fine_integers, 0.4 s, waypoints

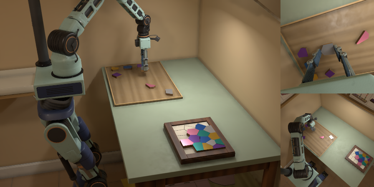R 476 366 77, 1 1 -100, -1 -100 -1, 53. Base. Camera 89 -1541 907, 16 87 -47, 98 -20 -3
47565,36557,7664,-31361,103,-120,5277,0,0,0

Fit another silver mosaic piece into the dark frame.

47818,21885,9147,-30905,5181,59,4811,19,4,0
